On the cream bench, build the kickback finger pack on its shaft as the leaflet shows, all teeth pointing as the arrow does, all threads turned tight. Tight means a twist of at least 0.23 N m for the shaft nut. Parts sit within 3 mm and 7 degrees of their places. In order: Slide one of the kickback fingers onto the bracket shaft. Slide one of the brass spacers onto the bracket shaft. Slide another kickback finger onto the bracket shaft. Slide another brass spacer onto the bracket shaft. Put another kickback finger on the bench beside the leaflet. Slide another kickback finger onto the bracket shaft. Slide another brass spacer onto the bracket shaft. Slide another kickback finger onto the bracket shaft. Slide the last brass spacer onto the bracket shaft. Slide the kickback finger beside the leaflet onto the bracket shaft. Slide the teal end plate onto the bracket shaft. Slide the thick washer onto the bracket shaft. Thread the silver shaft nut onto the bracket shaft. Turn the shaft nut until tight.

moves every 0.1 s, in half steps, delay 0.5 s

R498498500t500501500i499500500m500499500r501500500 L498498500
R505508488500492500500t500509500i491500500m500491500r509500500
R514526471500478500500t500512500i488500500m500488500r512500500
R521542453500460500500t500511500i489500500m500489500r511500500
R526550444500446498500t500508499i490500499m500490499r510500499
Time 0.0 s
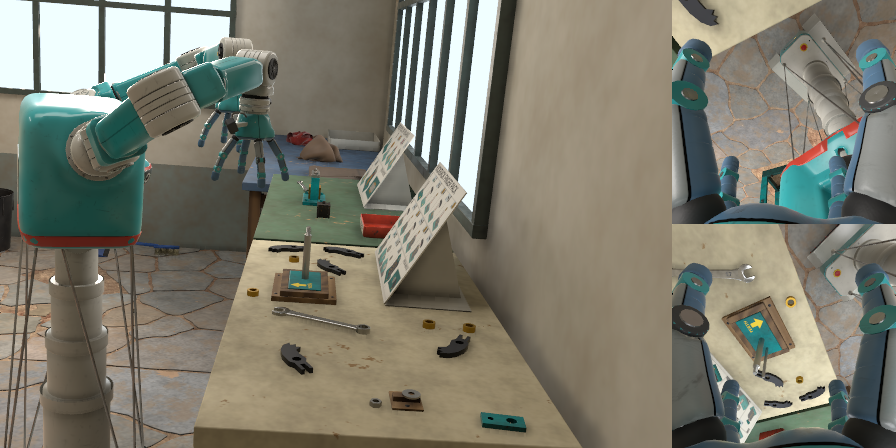C513 R460571626499600499461500592126t500427623i572500623m500572623r428500623e430531561 L438566701500600500538500408126t500573623i573500623m500427623r427500623e405525765

R530554438500438498500t500506500i489500500m500489500r511500500
R530556438500436500500t500505500i489500500m500489500r511500500
R530558438500436500500t500505500i488500500m500488500r512500500
R530556438500436498500t500507500i489500500m500489500r511500500
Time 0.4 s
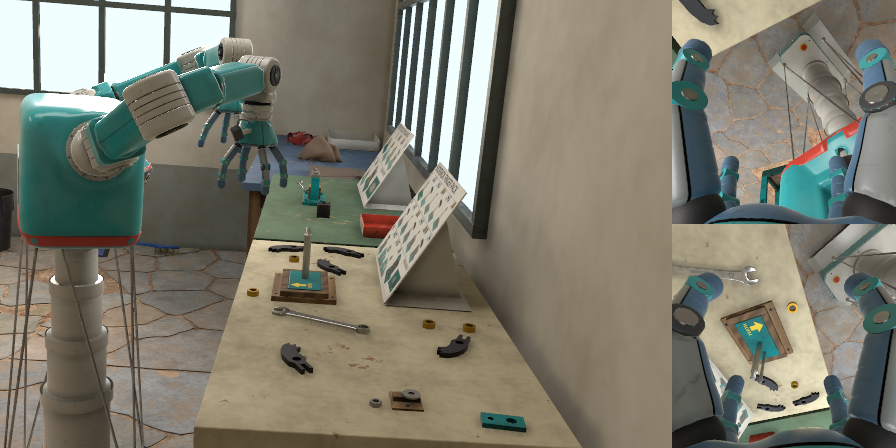C513 R463577620499600499446500584109t500439624i561500624m500561624r439500624e427533558 L438566701500600499538500408126t500573623i573500623m500427623r427500623e405525765

R530556438500434498500t500508500i496500500m500496500r504500500
R530556438500434498500t500509500i495500500m500495500r505500500
R532556438498434498500t500508500
R532556438498434498500t500499500i494500499m500494499r506500499
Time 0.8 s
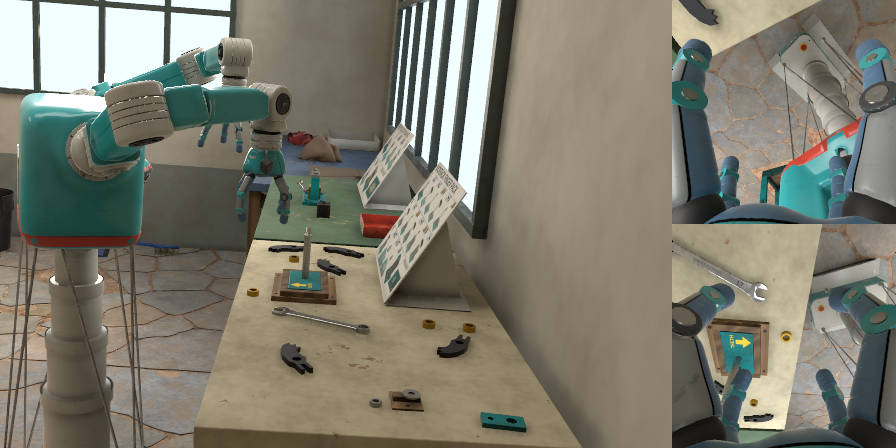C513 R469590607499600500414499552089t500446623i549500623m500549623r451500623e420537553 L438566701500600499538500408126t500573623i573500623m500427623r427500623e405525765

R530556438500434498500t500510498i480500495m500480495r520500495
R530556438500436498500t500504499i495500499m500495499r505500499
R530554440500438498500t500514497i487500497m500487497r513500497
R530554442500438498500t500499501i510500502m500510502r490500502
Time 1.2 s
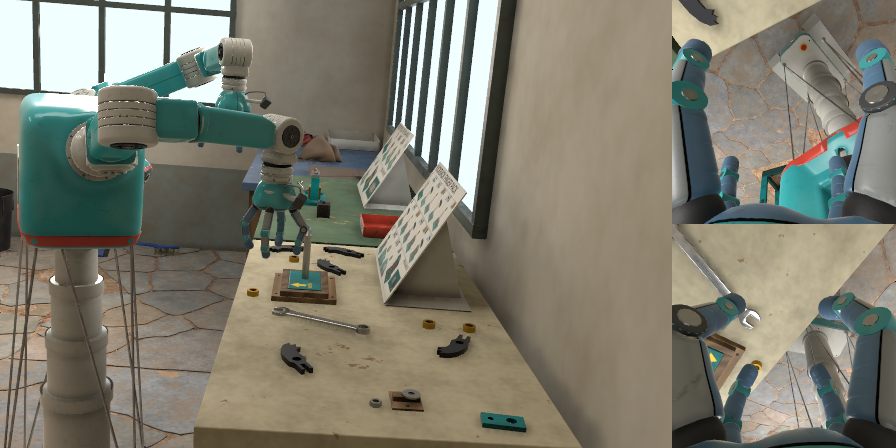C513 R476602593499600500400499506072t500456623i542500623m500542623r458500623e417538552 L438566701500600499538500408126t500573623i573500623m500427623r427500623e405525765

R526548448498448498500
R521538455498464498500
R514524471500478500500
hold
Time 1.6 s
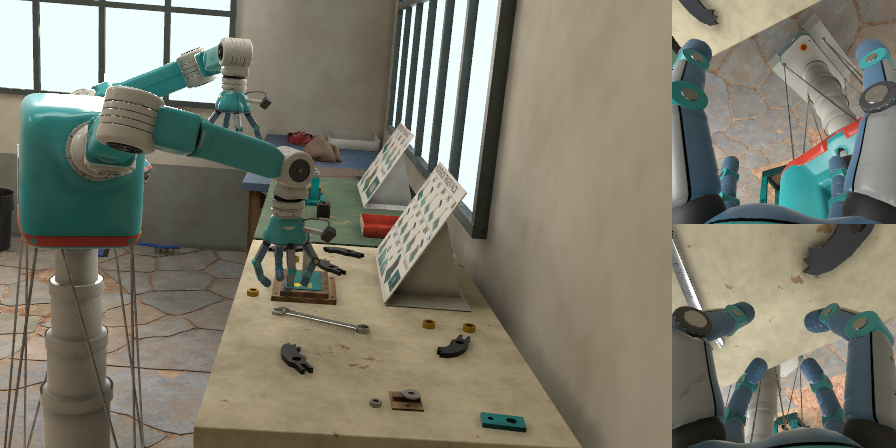C513 R483615580500600500409500459054t500463622i530500621m500530621r470500621e419539552 L438566701500600499538500408126t500573623i573500623m500427623r427500623e405525765

hold
R498496500
hold
hold
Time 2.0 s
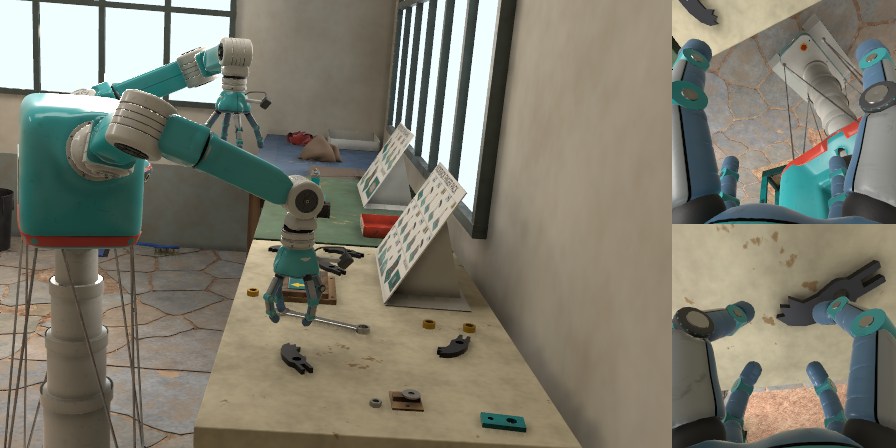C513 R488624571500600500424500435065t500461623i539500623m500539623r461500623e423541553 L438566701500600499538500408126t500573623i573500623m500427623r427500623e405525765

hold
R498494500
hold
hold
R498500500
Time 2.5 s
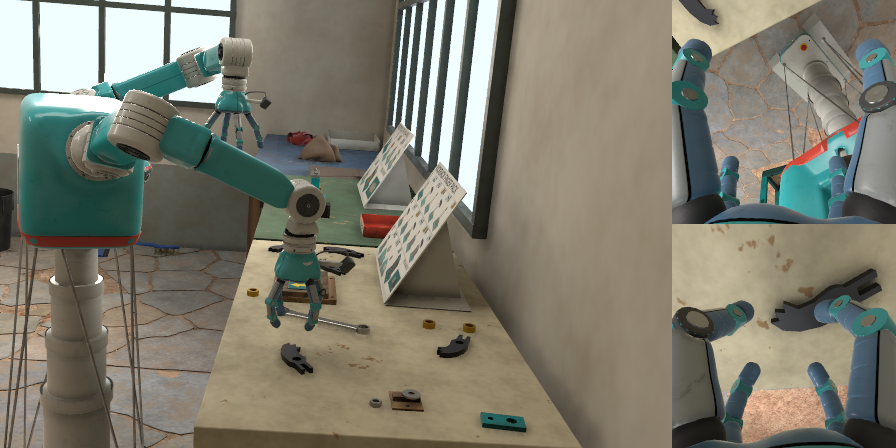C513 R488624571500600500425500434065t500461623i540500623m500540623r460500623e424541553 L438566701500600499538500408126t500573623i573500623m500427623r427500623e405525765

R498518500
R498538498
R500548498498500498500
R500548498
R498540500
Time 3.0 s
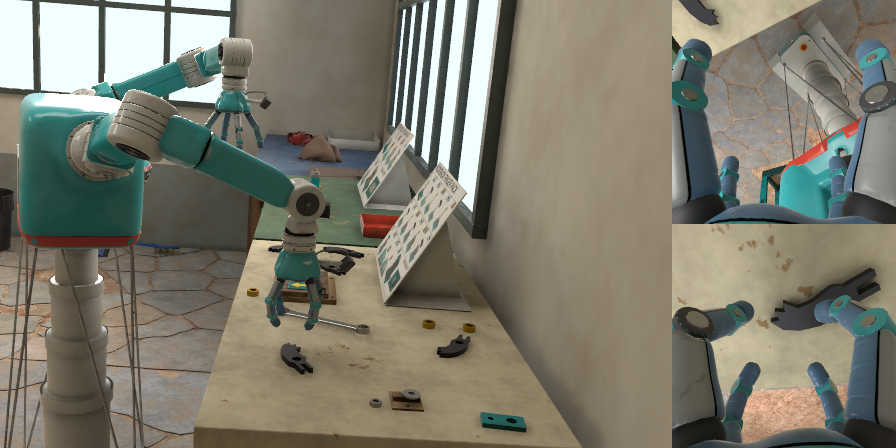C513 R488624571500600500425500434065t500461623i540500623m500540623r460500623e423541553 L438566701500600499538500408126t500573623i573500623m500427623r427500623e405525765

R500528498
R500514500
hold
hold
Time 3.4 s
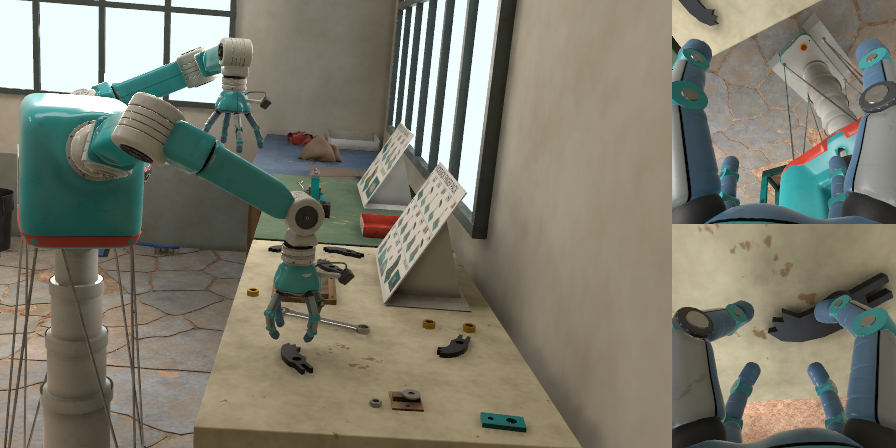C513 R488633570500600500425500434066t500461623i540500623m500540623r460500623e427543555 L438566701500600499538500408126t500573623i573500623m500427623r427500623e405525765

R498500500
hold
hold
Rt500505500i495500500m500495500r505500500
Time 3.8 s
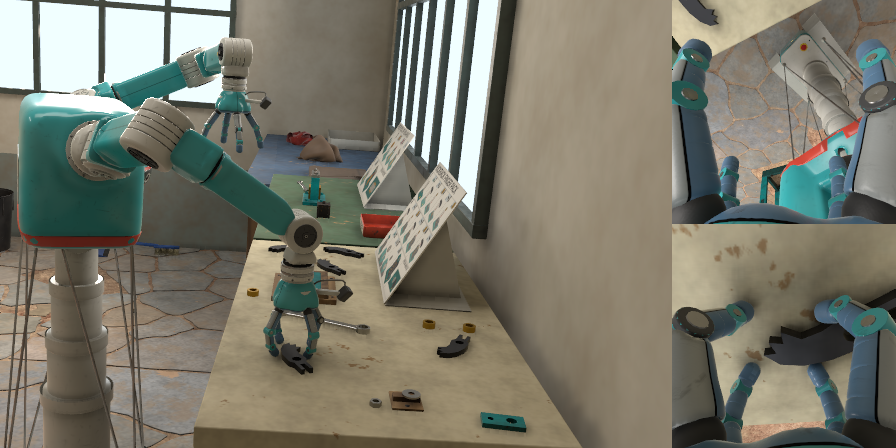C513 R488638570500600500425500434066t500461623i540500623m500540623r461500623e429544555 L438566701500600499538500408126t500573623i573500623m500427623r427500623e405525765

hold
Rt500505500
Rt500505500i495500500m500495500r504500500
Rt500505500i495500500r504500500
Rt500505500i495500500m500496500r504500500
Rt500505500i495500500m500496500r504500500
Rt500505500i495500500m500496500r504500500
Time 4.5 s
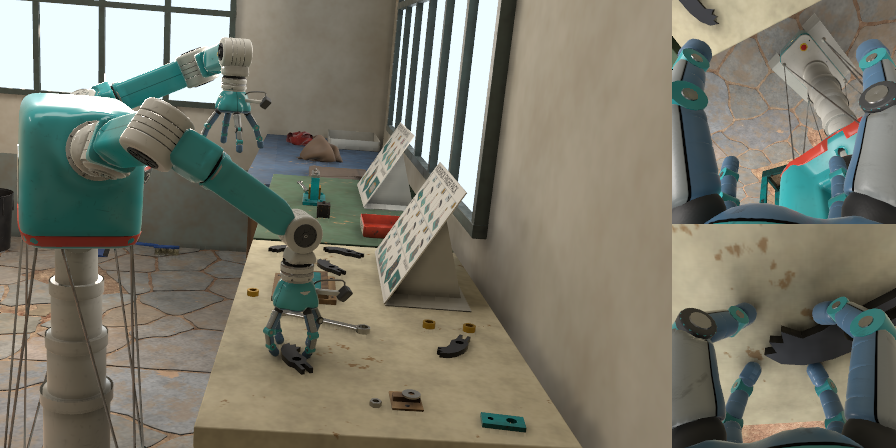C513 R488638570500600500425500434059t500465623i536500623m500537623r463500623e429544555 L438566701500600499538500408126t500573623i573500623m500427623r427500623e405525765

Rt500505500i495500500m500496500r504500500
Rt500505500i495500500m500500501r504500500
Rt500505500i495500500m500501500r504500500
Rt500505500i495500500r504500500
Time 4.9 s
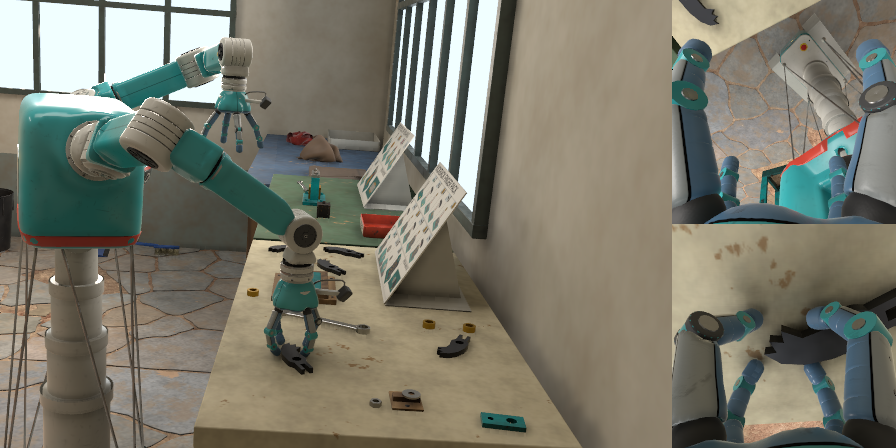C513 R488638570500600500425500434050t500471623i531500623m500534623r466500623e429544555 L438566701500600499538500408126t500573623i573500623m500427623r427500623e405525765

Rt500505500i494500500r504500501
Rt500505500i494500500r504500501
Rt500505499i494500499r504500500
Rt500505500i493500499r506500500
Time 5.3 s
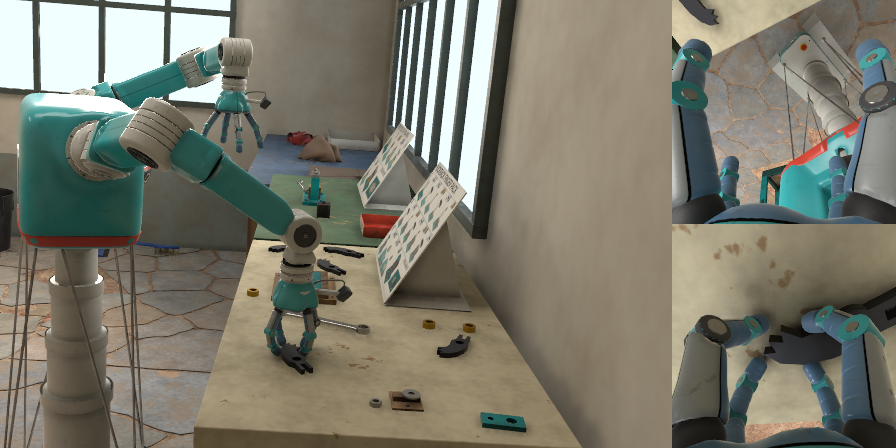C513 R488638570500600499425500434043t500477623i527500623m500534623r471500623e429544555 L438566701500600499538500408126t500573623i573500623m500427623r427500623e405525765

Rt500505500i493500499r506500500
Rt500504500m500500501r505500500
Rt500505500i493500499m500499500r500500499
Rt500502500i493500499m500499500r500500499
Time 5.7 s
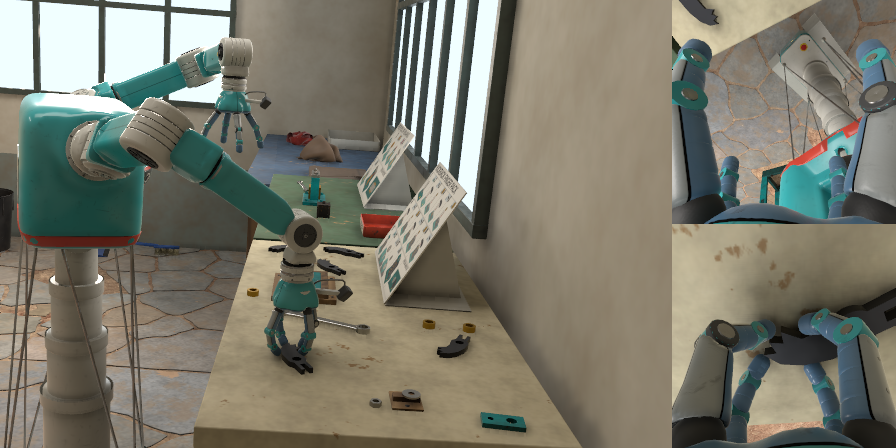C513 R488638570501600499425500434039t500483623i523500624m500535623r474500623e428544555 L438566701500600499538500408126t500573623i573500623m500427623r427500623e405525765

R500502498500500500500t500499500i493500500
Ri493500499
Rt500499500i492500499m500499500r501500500
Rt500509496i487500493m500488497r512500496
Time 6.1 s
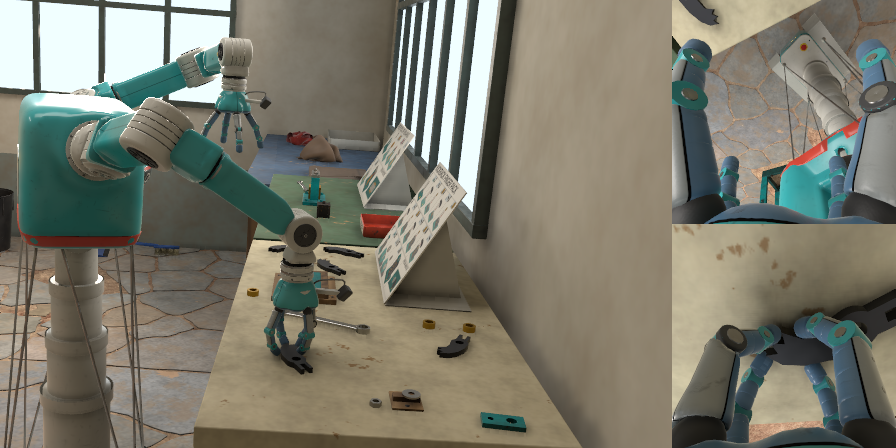C513 R488638571501600500425500434035t500488623i519500624m500536623r477500624e428544555 L438566701500600499538500408126t500573623i573500623m500427623r427500623e405525765

Rt500517491i476500485m500476492r523500489
Rt500521486i469500477m500466486r531500482
Rt500518488m500467486
hold
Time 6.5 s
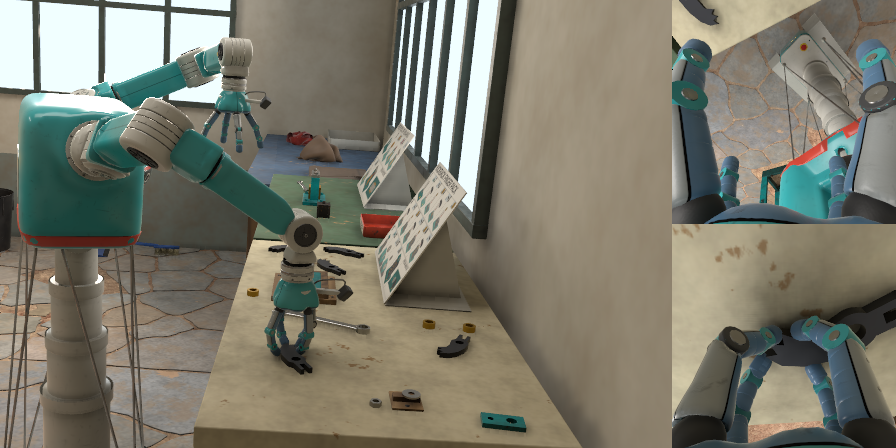C513 R488638570501600499425500434035t500488623i516500625m500537624r475500623e429544555 L438566701500600499538500408126t500573623i573500623m500427623r427500623e405525765

Rt500516489i471500480m500469487
hold
hold
R498484500
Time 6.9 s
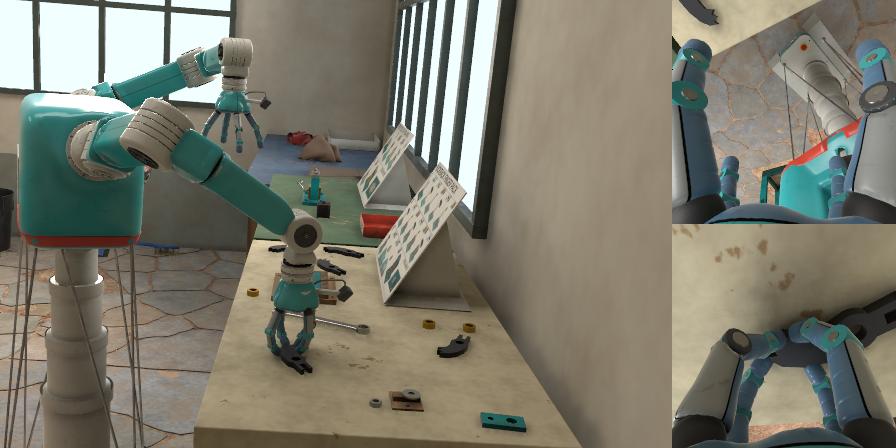C513 R488638570500600499425500434028t500493621i514500623m500535623r478500622e429544555 L438566701500600499538500408126t500573623i573500623m500427623r427500623e405525765

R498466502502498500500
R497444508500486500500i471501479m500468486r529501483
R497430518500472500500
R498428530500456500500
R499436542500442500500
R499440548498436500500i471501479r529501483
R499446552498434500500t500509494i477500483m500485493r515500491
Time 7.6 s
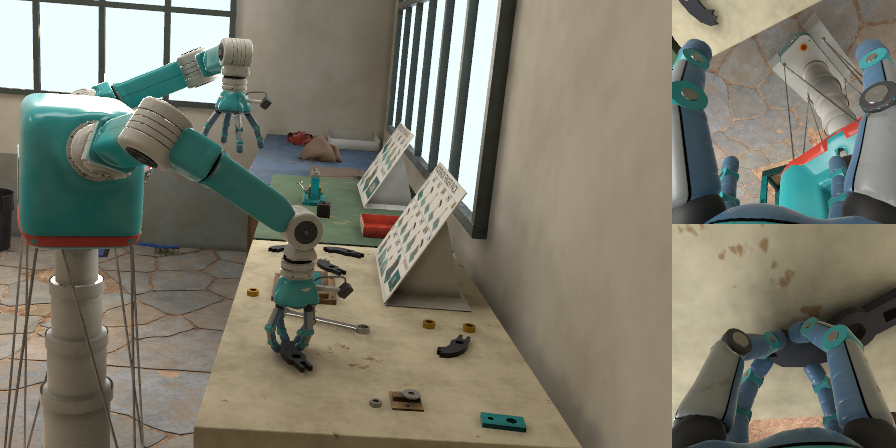C513 R488634571500600500426500433028t500493621i515500623m500534623r478500622e426542554 L438566701500600500538500408126t500573623i573500623m500427623r427500623e405525765

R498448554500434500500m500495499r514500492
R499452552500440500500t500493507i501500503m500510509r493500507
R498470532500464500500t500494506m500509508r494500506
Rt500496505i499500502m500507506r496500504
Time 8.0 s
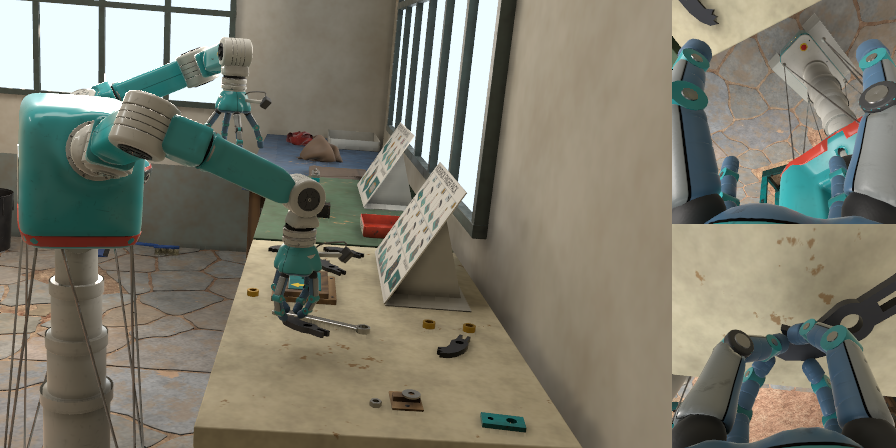C513 R488620578500600500454500411000t500502616i508500620m500513615r492500616e424540554 L438566701500600500538500408126t500573623i573500623m500427623r427500623e405525765

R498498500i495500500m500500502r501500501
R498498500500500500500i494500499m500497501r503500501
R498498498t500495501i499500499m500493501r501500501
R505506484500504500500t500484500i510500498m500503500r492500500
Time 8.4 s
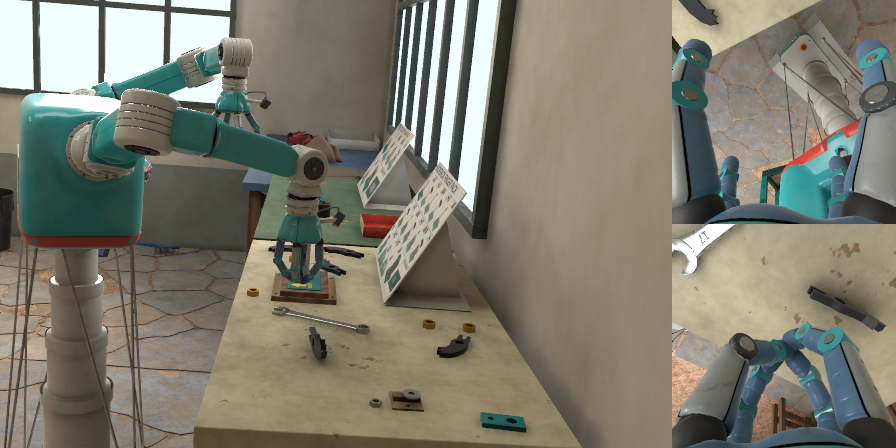C513 R488609589501600500498500400001t500500619i510500622m500514619r489500620e425539555 L438566701500600499538500408126t500573623i573500623m500427623r427500623e405525765

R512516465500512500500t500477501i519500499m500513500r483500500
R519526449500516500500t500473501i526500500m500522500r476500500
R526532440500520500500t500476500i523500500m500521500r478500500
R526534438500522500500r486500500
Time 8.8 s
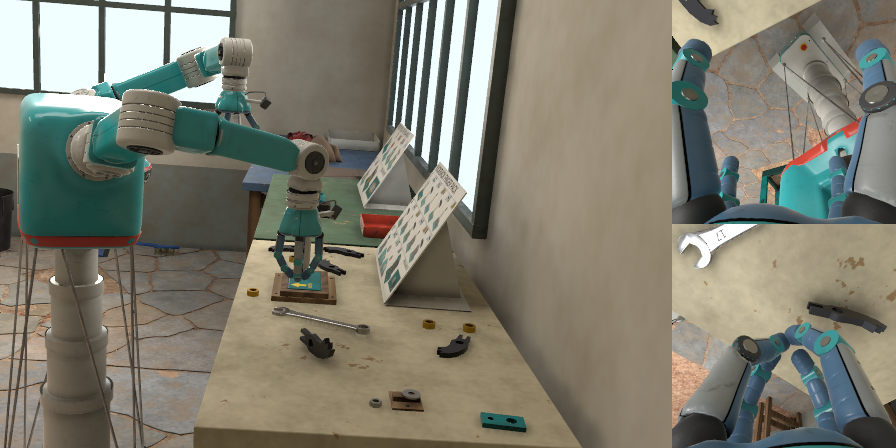C513 R488609589501600500500500400006t500497623i510500625m500517623r488500623e425539555 L438566701500600499538500408126t500573623i573500623m500427623r427500623e405525765

R524532439500522500500
R520526447500518500500
R517520459500512500500
R510512475500506498500
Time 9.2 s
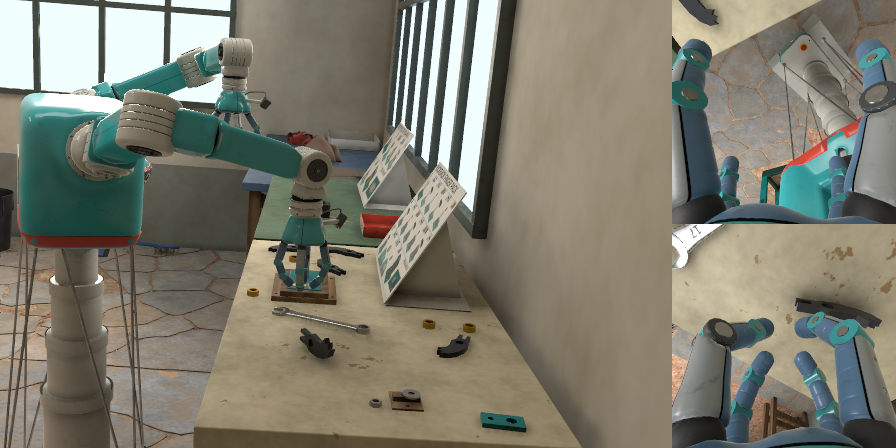C513 R491614581500600500491500400045t500472624i529500624m500529624r471500623e426540555 L438566701500600499538500408126t500573623i573500623m500427623r427500623e405525765

hold
hold
hold
R500512500
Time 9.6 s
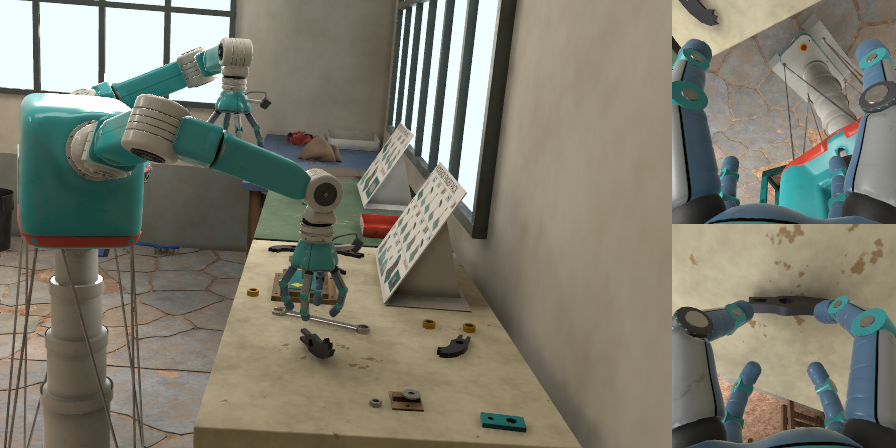C513 R497621569500600500476500403066t500460623i539500623m500540623r461500623e429543556 L438566701500600499538500408126t500573623i573500623m500427623r427500623e405525765

R502528500
R502538498
R500538498
R496532500
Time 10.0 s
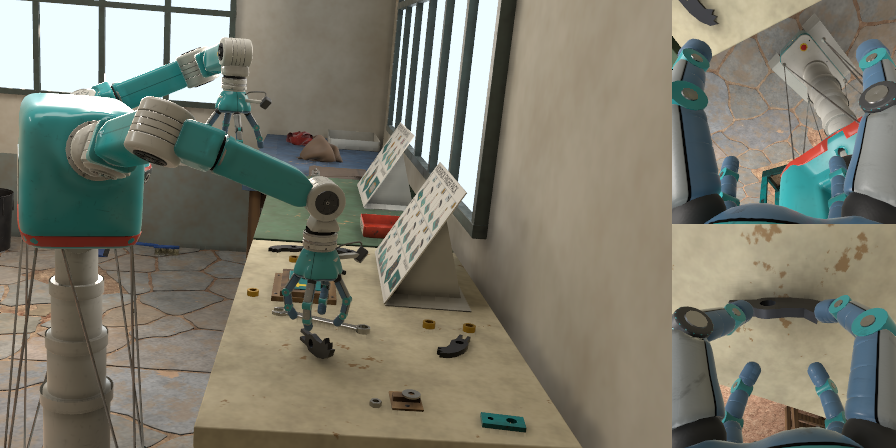C513 R497622567500600500475500403066t500460623i540500623m500540623r461500623e429543556 L438566701500600499538500408126t500573623i573500623m500427623r427500623e405525765

R496522500
R492512495
R490506493
R488500493
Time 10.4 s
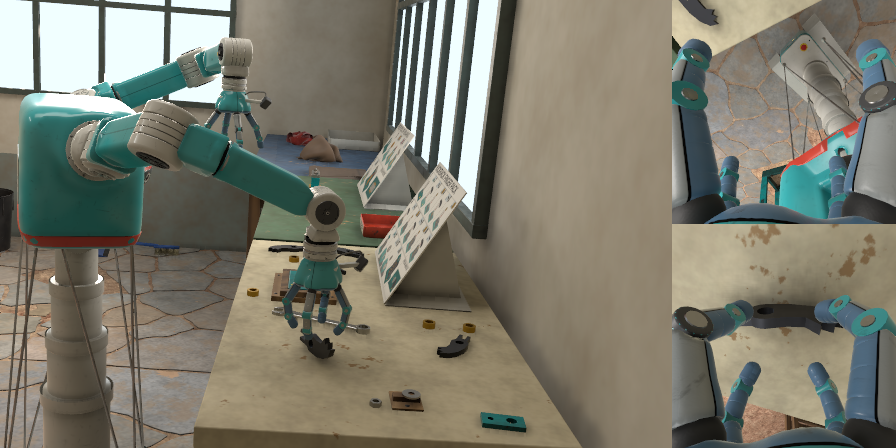C513 R498629567500600500475500403066t500460623i540500623m500540623r461500623e432545557 L438566701500600499538500408126t500573623i573500623m500427623r427500623e405525765

R488498495
R488498495
R488498493
R488498493
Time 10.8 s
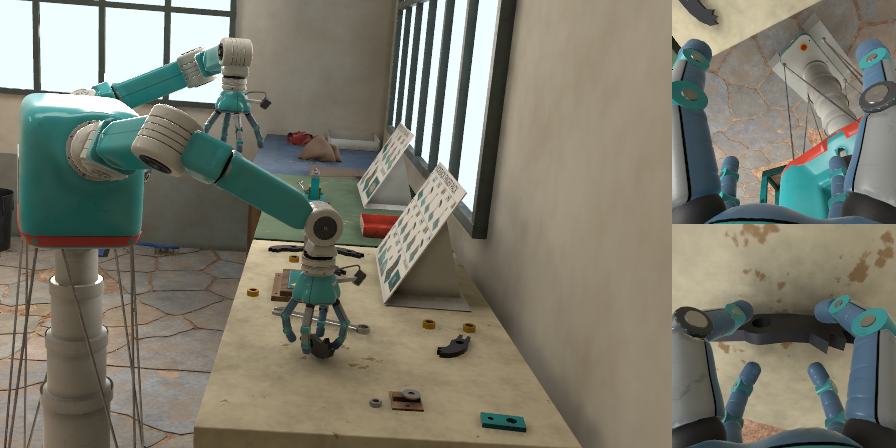C513 R497633566500600500475500403066t500460623i540500623m500540623r461500623e432546557 L438566701500600499538500408126t500573623i573500623m500427623r427500623e405525765

R490498493
hold
R496496500
hold
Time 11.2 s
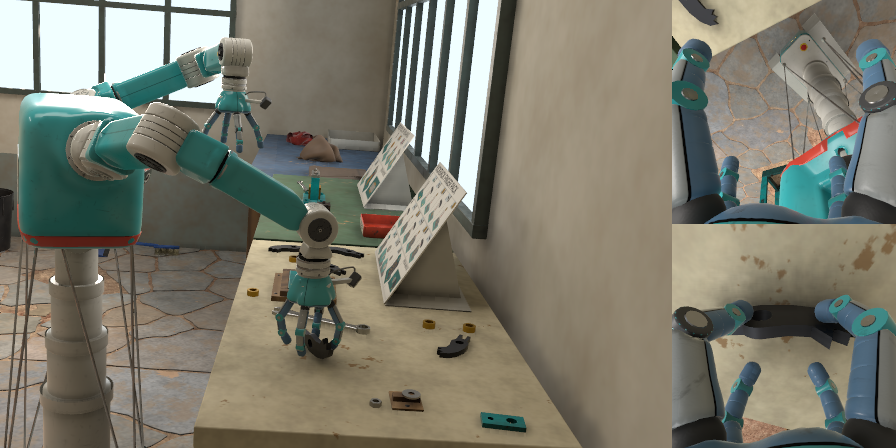C513 R495634565500600500475500403066t500460623i540500623m500540623r461500623e430545556 L438566701500600499538500408126t500573623i573500623m500427623r427500623e405525765

hold
R500478498500510500500
R503460492500522500500
R509458483500538500500
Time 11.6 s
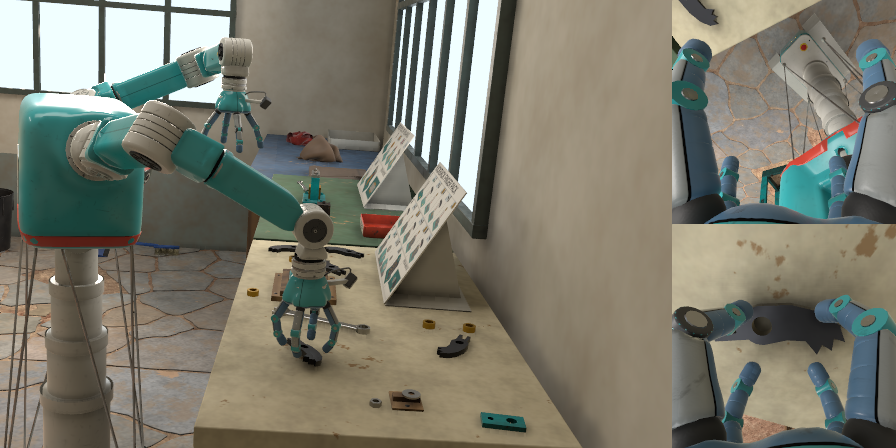C513 R493634564500600500475500403066t500460623i540500623m500540623r461500623e429545555 L438566701500600499538500408126t500573623i573500623m500427623r427500623e405525765

R516466471502550500500
R520478467502552502500
R518484469500544502500
R511490481500526500500
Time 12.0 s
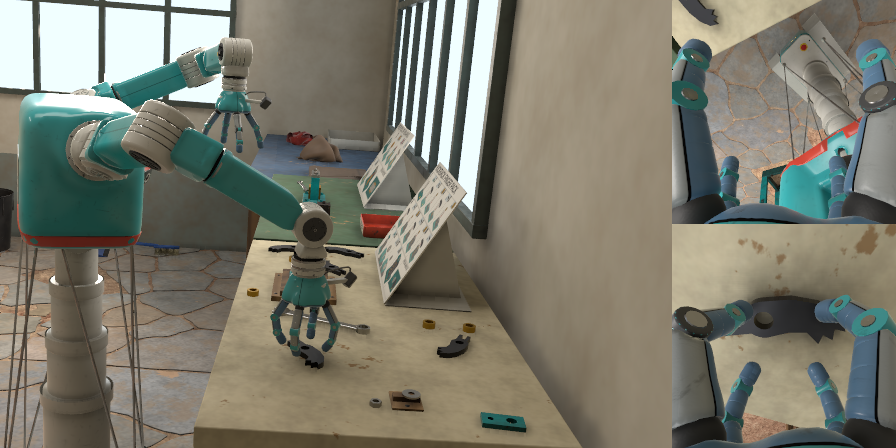C513 R493631564500600500470500405066t500460623i540500623m500540623r461500623e428544555 L438566701500600499538500408126t500573623i573500623m500427623r427500623e405525765

hold
hold
hold
R500518500498500500500
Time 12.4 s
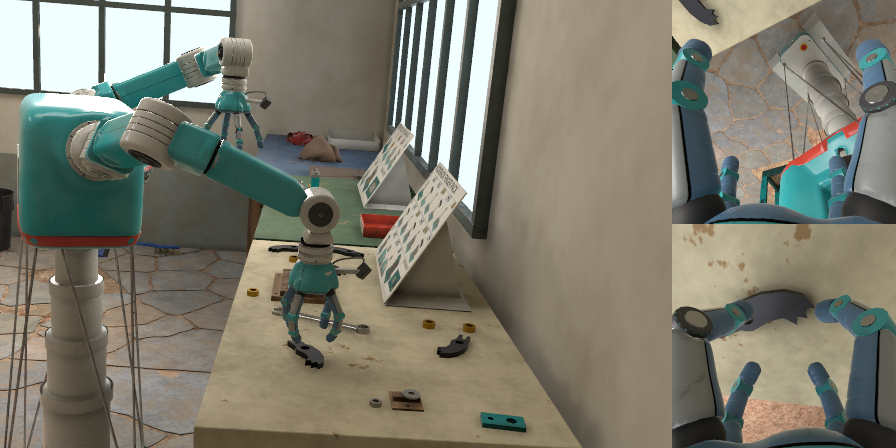C513 R497625558499600500439500421066t500460623i540500623m500540623r461500623e429544556 L438566701500600499538500408126t500573623i573500623m500427623r427500623e405525765

R500540498
R498550498
R498550498
R498540500e515508509
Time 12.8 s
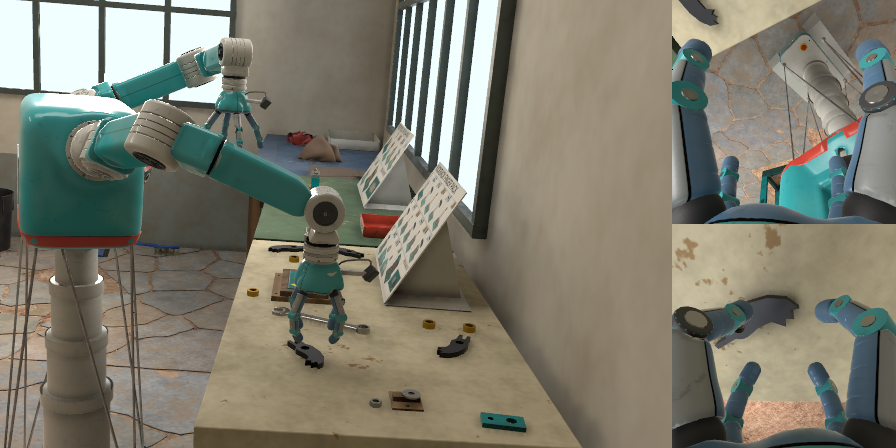C513 R498624557500600500434500425066t500460623i540500623m500540623r461500623e430544556 L438566701500600499538500408126t500573623i573500623m500427623r427500623e405525765

R500528500e513504509
Re504504502
R498502498
hold
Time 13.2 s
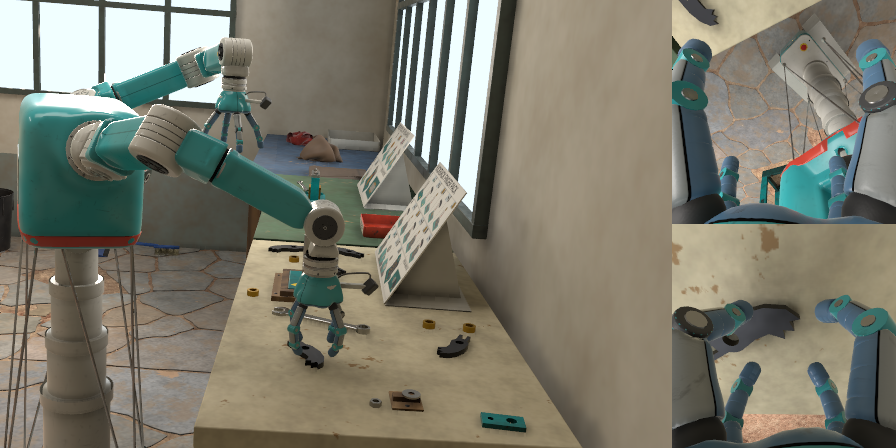C513 R498633557499600500433499425066t500460623i540500623m500540623r461500623e433548557 L438566701500600499538500408126t500573623i573500623m500427623r427500623e405525765

hold
Rt500504500i496500500m500496500r504500500
Rt500505500i495500500m500495500r505500500
Rt500505500i495500500
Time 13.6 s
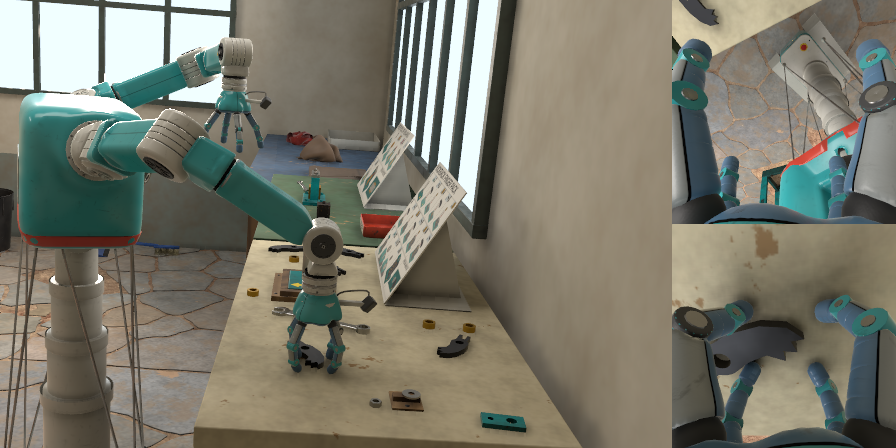C513 R498638557500600500433500425066t500460623i540500623m500540623r461500623e434549558 L438566701500600499538499408126t500573623i573500623m500427623r427500623e405525765

Rt500505500i495500500m500495500r505500500
Rt500505500i495500500m500495500r505500500
Rt500505500i495500500m500495500r505500500
Rt500499500i495500500m500495500r505500500
Rt500498500i495500500m500495500r505500500
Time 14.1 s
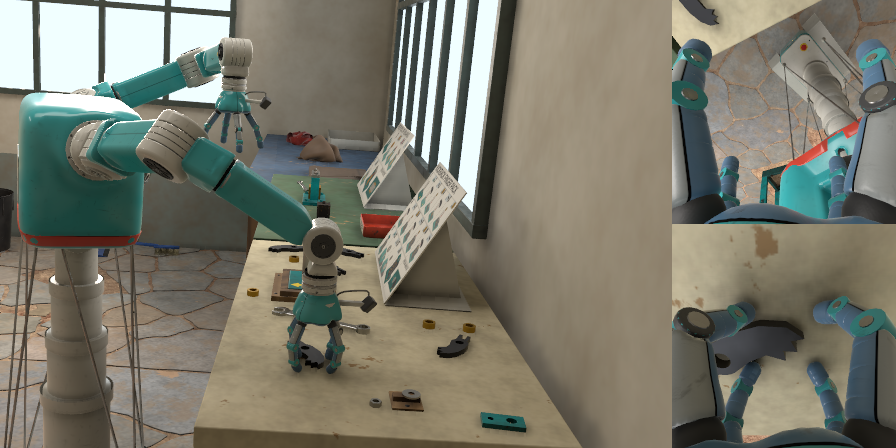C513 R498638557499600500433500425060t500464623i537500623m500537623r462500623e434549558 L438566701500600499538500408126t500573623i573500623m500427623r427500623e405525765

Rt500498500i495500500m500495500r505500500
Ri495500500m500495500r505500500
Ri495500500m500495500r505500500
R500502498498500498500i495500500m500495500r505500500
